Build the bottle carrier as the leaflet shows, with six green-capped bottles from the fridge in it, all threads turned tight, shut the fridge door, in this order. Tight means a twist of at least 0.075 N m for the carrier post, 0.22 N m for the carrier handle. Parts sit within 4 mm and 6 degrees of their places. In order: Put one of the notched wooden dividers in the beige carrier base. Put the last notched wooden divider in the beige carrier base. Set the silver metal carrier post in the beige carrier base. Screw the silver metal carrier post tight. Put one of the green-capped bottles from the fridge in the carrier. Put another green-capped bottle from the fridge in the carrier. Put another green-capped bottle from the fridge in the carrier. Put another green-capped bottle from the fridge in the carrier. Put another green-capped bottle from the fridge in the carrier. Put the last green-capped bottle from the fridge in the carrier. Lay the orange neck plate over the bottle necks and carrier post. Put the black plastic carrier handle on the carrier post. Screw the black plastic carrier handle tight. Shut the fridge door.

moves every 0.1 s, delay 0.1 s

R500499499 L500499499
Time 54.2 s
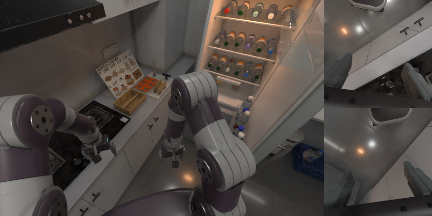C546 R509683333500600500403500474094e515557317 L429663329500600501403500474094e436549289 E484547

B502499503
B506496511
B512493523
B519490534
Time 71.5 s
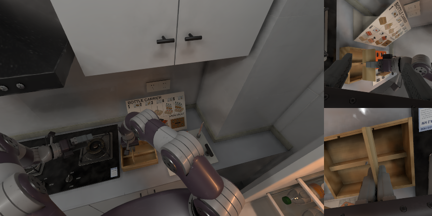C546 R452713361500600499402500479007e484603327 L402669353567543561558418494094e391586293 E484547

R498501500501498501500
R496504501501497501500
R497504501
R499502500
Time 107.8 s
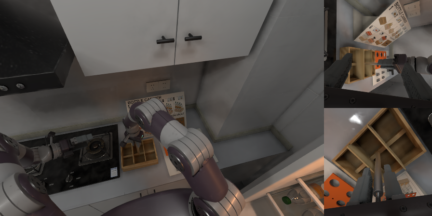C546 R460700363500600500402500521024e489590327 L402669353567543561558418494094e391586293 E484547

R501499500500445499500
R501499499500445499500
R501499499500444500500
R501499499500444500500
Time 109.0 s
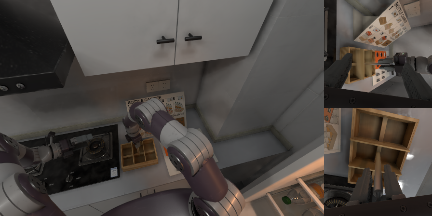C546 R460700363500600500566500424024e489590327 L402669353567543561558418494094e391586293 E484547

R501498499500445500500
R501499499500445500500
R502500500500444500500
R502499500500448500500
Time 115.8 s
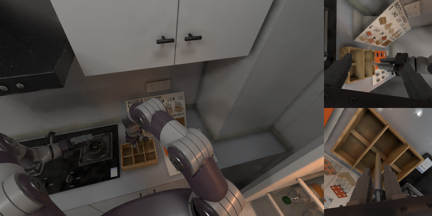C546 R460700363500600500467500406024e489589327 L402669353567543561558418494094e391586293 E484547

R501499499500444499500
R502499499500445499500
R501499499500445500500
R501499500500445500500
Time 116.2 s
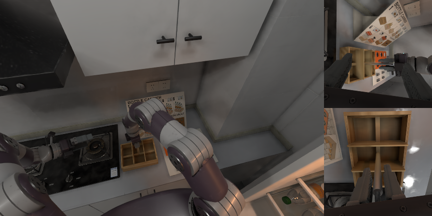C546 R460700363500600500548500412024e489590327 L402669353566543561558418494094e391586293 E484547

R501499500500445500500
R501499499500444500500
R502499499500444500500
R502499499500445500500
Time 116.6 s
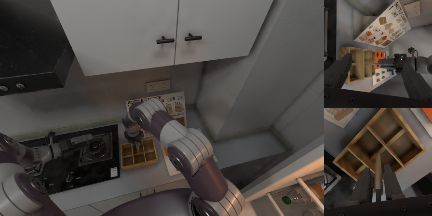C546 R460700363500600500597500476024e489590327 L402669353566543561558418494094e391586293 E484547

R501499499500449500500
R501499499500468500500
R501499499500488500500
hold
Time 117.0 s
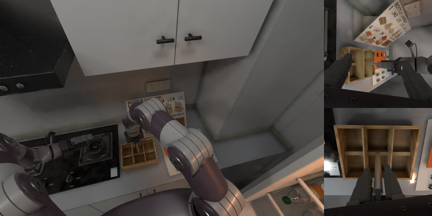C546 R460700363500600500590500543024e489589327 L402669353566543561558418494094e391586293 E484547

R501499500500500500484
hold
hold
hold
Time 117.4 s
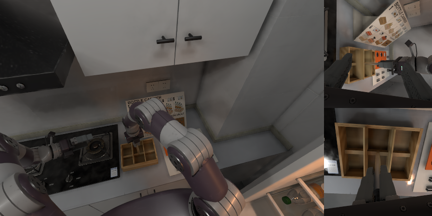C546 R460700363500600500589500545012e489590328 L402669353566543561558418494094e391586293 E484547

R501499499500501500495
R501499499500501500504
hold
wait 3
R501499499500523500500
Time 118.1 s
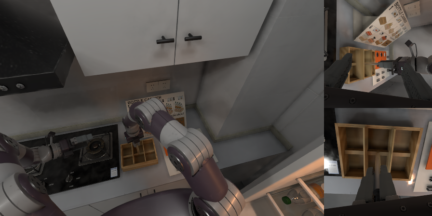C546 R459700363500600500589500545012e489589327 L402669353567543561558418494094e391586293 E484547

R501499499501546500500
R501499499501554500500
R501499500500555500500
R501499500501555500500
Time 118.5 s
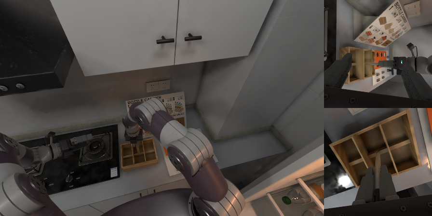C546 R459700363500600500600500492012e489589327 L402669353567543561558418494094e391586293 E484547

R501499499501555500500
R501499499500555500500
R502499499500555500500
R502499499501556500500
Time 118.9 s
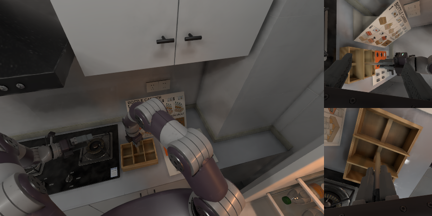C546 R459700363500600500562500421012e489590327 L402669353566543561558418494094e391586293 E484547

R501499499501556500500
R501499499500555500500
R501500499500555500500
R502499499501555500500
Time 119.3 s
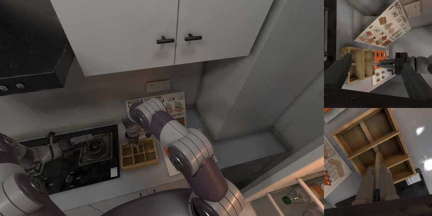C546 R459700363500600500483500401012e489590327 L402669353566543561558418494094e391586293 E484547

R502499499501555500500
R501500500501556500500
R501500500501556500500
R501500499501555500500
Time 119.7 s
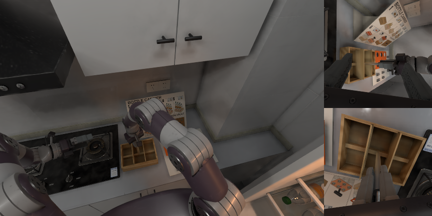C546 R460700363500600499416500446012e489590327 L402669353567543561557418494094e391586293 E484547

R501500499501555500500
R501500500501555500500
R501500500501555500500
R502500499501555500500
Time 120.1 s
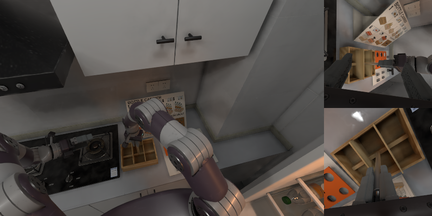C546 R459700363500600499403500526012e489590328 L402669353566543561558418494094e391586293 E484547

R502500499501555500500
R501500500501555500500
R501500499501556500500
R501500499501556500500
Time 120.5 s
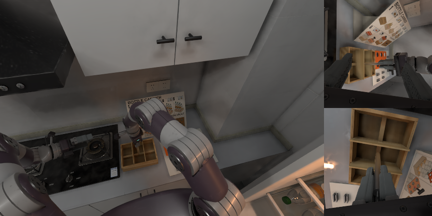C546 R460700363500600499454500589012e489590328 L402669353567543561558418494094e391586293 E484547

R501500500501555500500
R501500499501555500500
R501500499501552500512
R501500500500532500500
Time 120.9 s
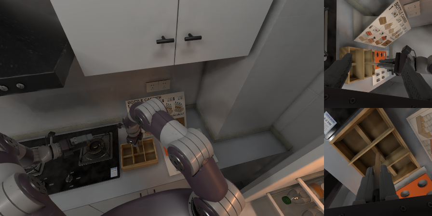C546 R459700363500600500535500594012e489590328 L402669353566543561558418494094e391586293 E484547

R501499500500511500500
hold
R502499499501496500500
R502499499501477500500
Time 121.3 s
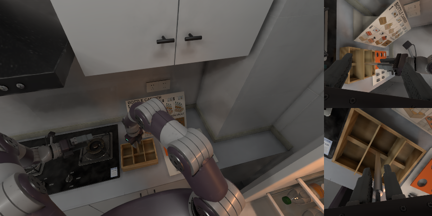C546 R460700363500600500560500580024e489590327 L402669353567543561558418494094e391586293 E484547

R501499499500456500500
R501499499500446500500
R501499499500445500500
R502499499500445499500
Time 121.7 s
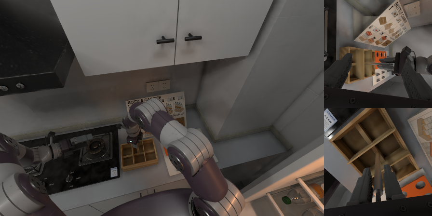C546 R460700363500600500510500599024e489590327 L402669353566543561558418494094e391586293 E484547

R502499499500444499500
R501499500500444500500
R501499500499445500500
R501499499500445500500
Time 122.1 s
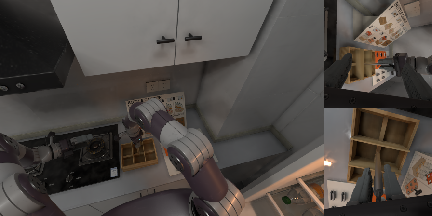C546 R460700363500600501433500574024e489590327 L402669353567543561558418494094e391586293 E484547

R501499499500445500500
R501499499500445499500
R501499499500444499500
R501499499500444500500
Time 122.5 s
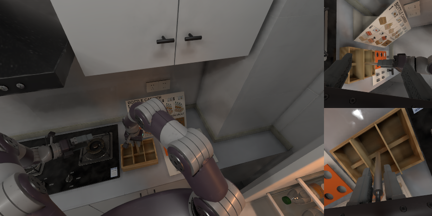C546 R460700363500600500400500501024e489590327 L402669353567543561558418494094e391586293 E484547

R502499500500445500500
R502499500500445500500
R501499499500445500500
R501499499500445499500
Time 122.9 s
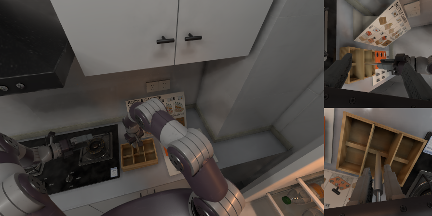C546 R460700363500600500432500426024e489590327 L402669353567543561558418494094e391586293 E484547

R501499499500444499500
R501499499500444500500
R501499499500445500500
R502499499500445500500
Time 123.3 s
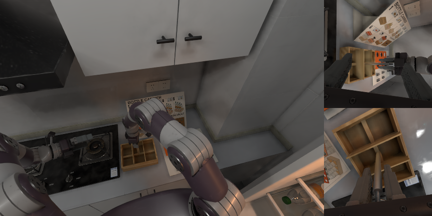C546 R460700363500600500509500400024e489590327 L402669353567543561557418494094e391586293 E484547

R502499500500445500500
R501499500500445500500
R501499499500445500500
R501499499500444500500
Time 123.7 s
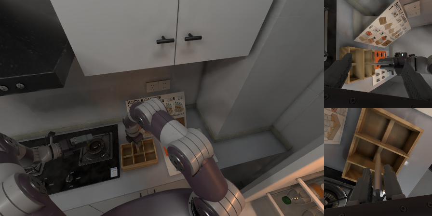C546 R460700363500600500580500439024e489590328 L402669353566543561558418494094e391586293 E484547

R501498499500444500500
R501499499500445500500
R501499499501449500500
R501499500501468500500
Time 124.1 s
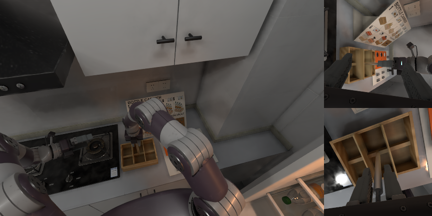C546 R460700363500600500598500518024e489590328 L402669353567543561558418494094e391586293 E484547

R502499500500488500500
R502499499
R501499499500501500484
hold
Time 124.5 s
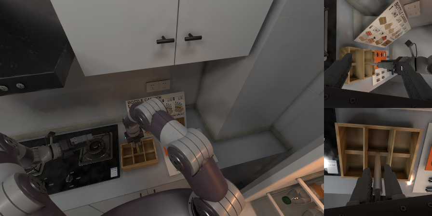C546 R460700363500600500589500546024e489589327 L402669353567543561558418494094e391586293 E484547

R501499499500500500500
hold
R501499499500500500495
R501499499500500500504
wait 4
R502499499500523500500
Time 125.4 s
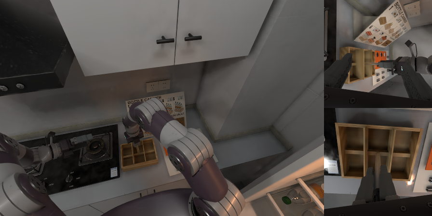C546 R459700363500600500589500546012e489589327 L402669353566543561558418494094e391586293 E484547

R502499499500546500500
R501499499500554500500
R501499499500555500500
R501499499500555500500
